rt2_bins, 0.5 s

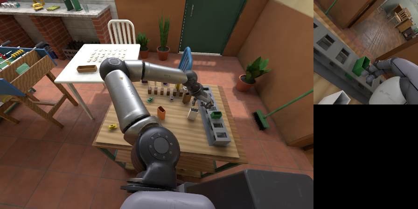R -144 -476 924, -1 -1 -100, -99 13 1, 57, tips 12 5 104, 20 74 105, 5 74 105, -8 34 55. Base. Head -85 52. Camera 57 -77 1418, 5 -61 -79, -100 -9 0

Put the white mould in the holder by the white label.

0 133 128 117 127 127 125 74 128 128 128 128 128 128 128 128 128 128 128 129 128 128 128 128 128
